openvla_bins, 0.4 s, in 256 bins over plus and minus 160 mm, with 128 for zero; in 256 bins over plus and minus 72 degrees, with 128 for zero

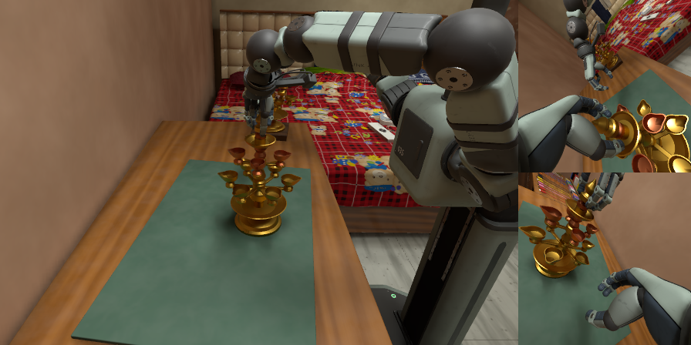R 7 -140 924, 7 92 39, -83 27 -49, 35, tips 13 16 104, 20 63 105, 5 63 105, -8 34 55. L 3 -102 719, -2 87 50, 20 49 -85, 39, tips 12 -12 104, 21 -64 105, 5 -63 105, -8 -34 51. Base. Camera 547, 2 -87 -50

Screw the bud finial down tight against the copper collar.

128 128 128 128 128 128 111 128 128 128 128 128 128 128 128 128 128 128 128 128 129 128 130 62 90 111 128 126 128 127 130 128 128 129 128 128 128 130 128 128 128
